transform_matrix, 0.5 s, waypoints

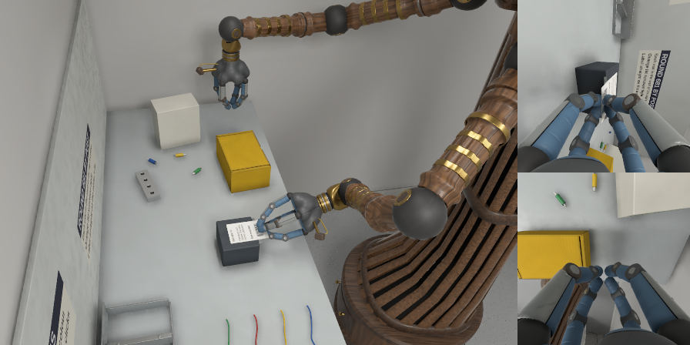R 813 -226 193, 0 0 -100, -42 -91 0, 13, tips 0 -16 179, 16 0 179, 0 16 179, -17 0 179. L 667 275 79, 89 25 -37, 6 75 66, 3, tips 0 11 179, 11 0 178, 0 -11 179, -12 1 180. Base. Camera 695 1207 1100, 0 -76 -65, -100 -4 5
right matrix: 0.906 -0.424 -0.002 0.813 -0.424 -0.906 -0.002 -0.226 -0.001 0.003 -1.000 0.193; gripper: 0.013; thumb: 0.000 -0.016 0.179; index: 0.016 0.000 0.179; middle: 0.000 0.016 0.179; ring: -0.017 0.000 0.179
left matrix: -0.443 0.060 0.894 0.667 0.608 0.753 0.251 0.275 -0.658 0.655 -0.370 0.079; gripper: 0.003; thumb: 0.000 0.011 0.179; index: 0.011 0.000 0.178; middle: 0.000 -0.011 0.179; ring: -0.012 0.001 0.180
base: 0.000 0.000 0.000

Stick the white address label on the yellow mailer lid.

right matrix: 0.906 -0.423 -0.002 0.793 -0.423 -0.906 -0.002 -0.169 -0.001 0.003 -1.000 0.164; thumb: 0.000 -0.017 0.178; middle: 0.001 0.016 0.179
left matrix: -0.449 0.065 0.891 0.658 0.607 0.754 0.251 0.273 -0.656 0.653 -0.378 0.105; gripper: 0.000; thumb: 0.000 0.002 0.175; index: 0.002 0.000 0.173; middle: 0.000 0.000 0.173; ring: 0.002 0.000 0.172
